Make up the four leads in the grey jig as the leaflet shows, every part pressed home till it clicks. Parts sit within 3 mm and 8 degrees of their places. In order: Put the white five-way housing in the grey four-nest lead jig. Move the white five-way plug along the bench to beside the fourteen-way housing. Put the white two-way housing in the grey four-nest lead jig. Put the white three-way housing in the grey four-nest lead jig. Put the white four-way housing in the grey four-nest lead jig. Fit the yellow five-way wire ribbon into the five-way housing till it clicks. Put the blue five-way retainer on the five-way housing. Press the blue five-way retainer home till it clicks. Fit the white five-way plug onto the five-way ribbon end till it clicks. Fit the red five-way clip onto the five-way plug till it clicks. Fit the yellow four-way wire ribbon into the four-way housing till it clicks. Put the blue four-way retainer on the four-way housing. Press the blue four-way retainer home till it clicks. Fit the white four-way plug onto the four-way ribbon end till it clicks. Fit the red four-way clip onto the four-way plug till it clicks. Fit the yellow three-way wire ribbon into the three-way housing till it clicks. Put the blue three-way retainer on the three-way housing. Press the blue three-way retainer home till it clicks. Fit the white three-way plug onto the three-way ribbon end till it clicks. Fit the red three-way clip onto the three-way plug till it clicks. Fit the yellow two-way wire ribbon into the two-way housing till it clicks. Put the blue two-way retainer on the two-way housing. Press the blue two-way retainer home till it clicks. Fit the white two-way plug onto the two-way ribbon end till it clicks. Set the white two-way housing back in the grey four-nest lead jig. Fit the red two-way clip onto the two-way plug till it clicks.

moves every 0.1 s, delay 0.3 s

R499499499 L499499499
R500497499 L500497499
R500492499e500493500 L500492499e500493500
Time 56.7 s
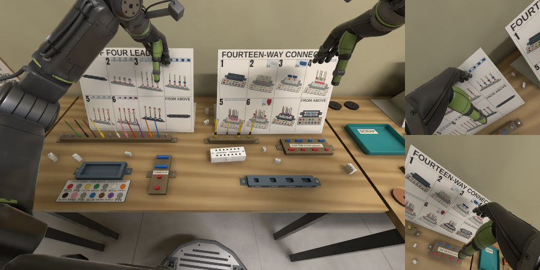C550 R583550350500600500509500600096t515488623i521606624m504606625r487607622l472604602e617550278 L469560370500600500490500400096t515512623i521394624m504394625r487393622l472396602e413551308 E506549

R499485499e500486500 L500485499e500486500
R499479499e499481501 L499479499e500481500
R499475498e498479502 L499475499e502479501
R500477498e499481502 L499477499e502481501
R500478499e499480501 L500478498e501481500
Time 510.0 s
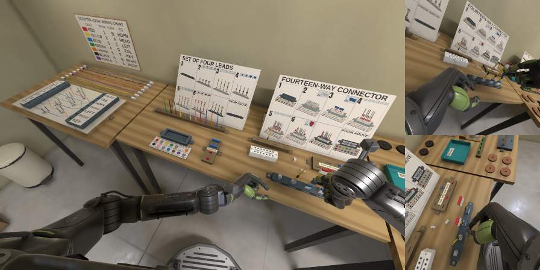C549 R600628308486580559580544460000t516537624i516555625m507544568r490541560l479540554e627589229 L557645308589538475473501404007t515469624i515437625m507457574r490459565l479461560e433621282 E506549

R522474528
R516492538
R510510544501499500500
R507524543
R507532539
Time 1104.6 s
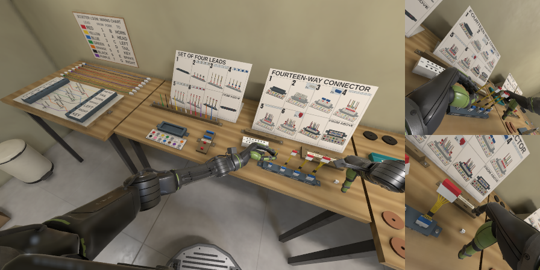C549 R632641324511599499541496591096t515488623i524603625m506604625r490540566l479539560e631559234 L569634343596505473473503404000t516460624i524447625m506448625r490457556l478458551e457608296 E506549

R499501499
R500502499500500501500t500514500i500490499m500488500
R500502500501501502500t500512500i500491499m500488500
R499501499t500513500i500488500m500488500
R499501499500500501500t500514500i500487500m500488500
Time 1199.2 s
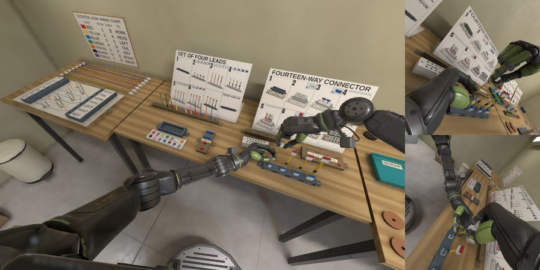C549 R571615342492600505408490539001t515536624i516558626m507545564r490543557l478542552e624562263 L569634343596505473473503404004t515463624i524444625m506444625r490460566l479461560e457608296 E506549

Lt501493497i499502498m500501498r500499498l500500498
Lt501491496i499503498m500502498r500500497l501500497
Lt501492497r500500497
L499499499i499504499m499504499r500500497l501499497
Lt500494498r500500497
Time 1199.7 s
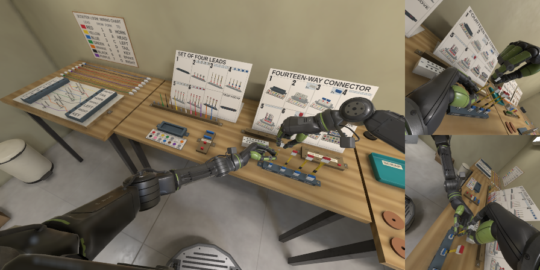C549 R571615342492600505408490539001t515536624i516558626m507545564r490543557l478542552e624562263 L569634343596505473473503404000t515460624i524447625m506447624r490460565l479461558e457608296 E506549

Lr500500497l500500498
Lr500500497l500500498
hold
Lr500499497l500499498
hold
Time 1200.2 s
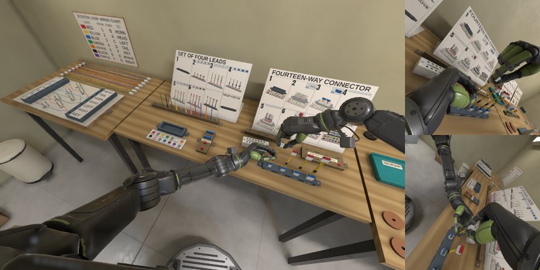C549 R571615342492600505408490539001t515536624i516558626m507545564r490543557l478542552e624562263 L569634343596505473473503404000t515460623i523447625m506447625r490460561l479460555e457608296 E506549

hold
Lr500499499l500499499
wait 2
R499501499501501501500 Lr499499499l500500499
R499503499i502491497
R498504499501501501500
R498504500
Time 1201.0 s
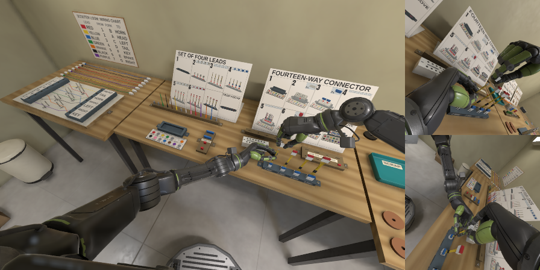C549 R571615342491600505408490539001t515536624i516558626m507545564r490543557l478542552e624562263 L569634343596505473473503404000t515460623i523447625m506447625r490458557l478458551e457608296 E506549

R499504500
R499503500
R499502499
hold
hold
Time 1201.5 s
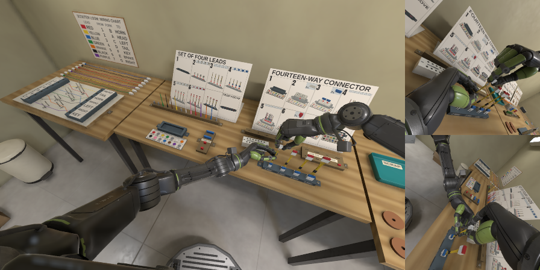C549 R571618342490599506409488540001t515536624i517557626m507545564r490543557l478542552e624564262 L569634343596505473473503404000t515460623i523447625m506447625r490458556l478458551e457608296 E506549

R498499499
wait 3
Rt502507498
Lt499494498r500499500
hold
hold
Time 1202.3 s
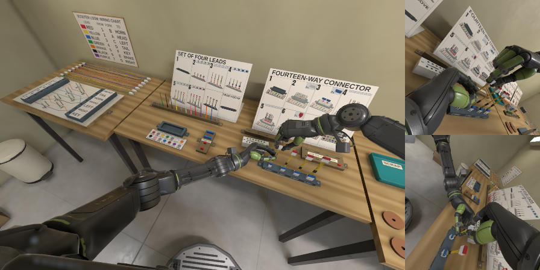C549 R570619342490599506409488540001t515536624i517557626m507545564r490543557l478542552e624564262 L569634343596505473473503404000t515460623i523447625m506447625r490458556l478458551e457608296 E506549

R499499500500503499500
R499499500500506498500
hold
R499499499500502499500
hold
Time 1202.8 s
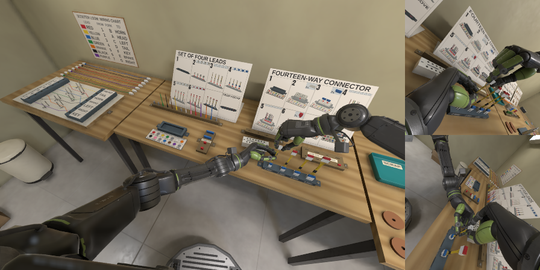C549 R570619342492599507411490544001t516535624i517557626m507545564r490543557l478542552e624563262 L569634343596505473473503404000t515460623i523447625m506447625r490457556l478458551e457608296 E506549

hold
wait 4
Rt501510497i501490496
R498499499
Rt501511497r499500499l501500499
R498500499t501510497m500500499
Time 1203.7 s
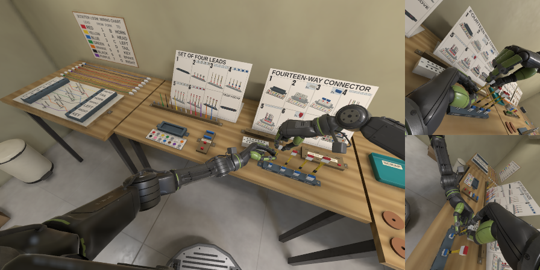C549 R570619342492599507411490545001t516535624i517557626m507545564r490543557l478542552e624563261 L569634343596505473473503404000t515460623i523447625m506447625r490457556l478458551e457608296 E506549

R499501499
hold
hold
hold
hold
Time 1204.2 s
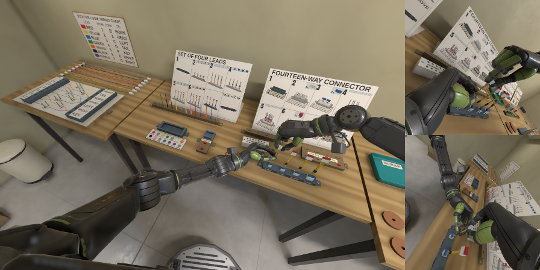C549 R570619342492599507411490545001t516535625i516557625m507545563r489543556l478542551e624564262 L569634343596505473473503404000t515460623i523447625m506447625r490457556l478458551e457608296 E506549

hold
Lt500495498i499504498m500504497
hold
hold
hold
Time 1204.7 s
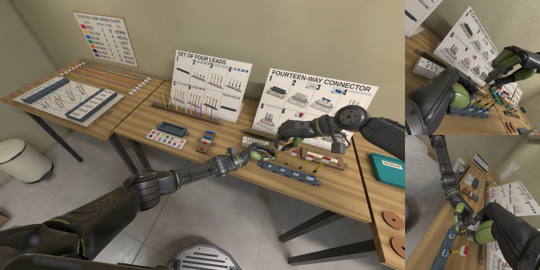C549 R570619342492599507411490545001t516535625i516557625m507545563r489543556l478542551e624564262 L569634343596505473473503404000t515460623i523447625m506447625r490457556l478458551e457608296 E506549

R499499499500498498500
R498499499499496496500
R498499500499496496500
R498499500499497496500
R498499499499498498500
